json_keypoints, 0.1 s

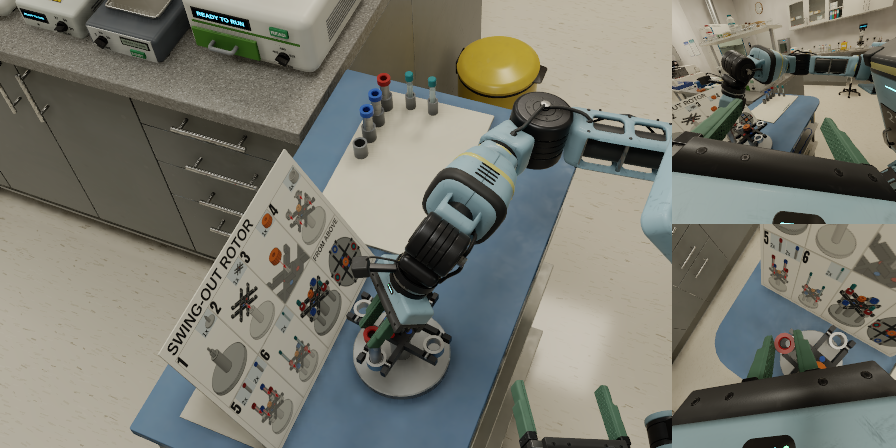R 667 -72 1096, 52 15 -84, 28 -96 0, 27. L 425 116 1226, 6 -100 -7, -93 -3 -37, 110. Base. Camera 616 591 2296, 7 -59 -81, -99 4 -11
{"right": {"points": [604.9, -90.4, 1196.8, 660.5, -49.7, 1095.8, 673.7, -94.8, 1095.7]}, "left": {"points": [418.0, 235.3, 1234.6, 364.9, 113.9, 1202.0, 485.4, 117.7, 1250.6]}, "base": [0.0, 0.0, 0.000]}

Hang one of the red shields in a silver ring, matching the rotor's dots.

{"right": {"points": [604.9, -90.5, 1191.7, 661.6, -53.5, 1090.8, 672.5, -91.0, 1090.7]}, "base": [0.0, 0.2, 0.000]}
